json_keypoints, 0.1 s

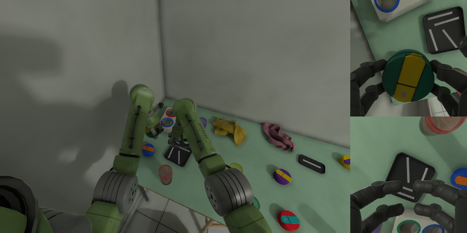R 532 43 157, 0 5 -100, -11 99 5, 13, tips 18 -15 131, 18 14 130, -18 15 131, -18 -15 131. L 557 190 220, 17 1 -98, -57 -81 -11, 60, tips 19 37 146, 18 -39 146, -18 -37 146, -18 36 146. Base. Camera 113 8 809, 68 10 -73, 14 -99 0
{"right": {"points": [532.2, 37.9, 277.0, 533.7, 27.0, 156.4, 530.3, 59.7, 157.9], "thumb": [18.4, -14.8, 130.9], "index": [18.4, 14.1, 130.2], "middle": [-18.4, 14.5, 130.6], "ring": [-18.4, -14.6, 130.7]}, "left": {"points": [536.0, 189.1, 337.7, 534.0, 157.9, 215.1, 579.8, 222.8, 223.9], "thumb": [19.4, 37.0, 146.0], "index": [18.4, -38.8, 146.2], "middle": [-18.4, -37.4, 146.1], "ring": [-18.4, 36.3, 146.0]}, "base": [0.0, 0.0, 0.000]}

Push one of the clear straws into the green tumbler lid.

{"right": {"points": [532.4, 41.6, 276.8, 533.9, 30.2, 156.2, 530.4, 63.1, 157.6], "index": [18.4, 14.6, 130.1], "middle": [-18.4, 14.6, 130.1], "ring": [-18.4, -14.6, 130.1]}, "left": {"points": [536.3, 192.8, 336.9, 538.6, 167.4, 215.3, 575.9, 220.2, 222.3], "thumb": [18.5, 0.4, 133.0], "index": [20.4, 15.2, 122.2], "middle": [-16.4, 14.6, 123.1], "ring": [-15.4, -13.7, 124.0]}, "base": [0.0, -0.4, 0.000]}
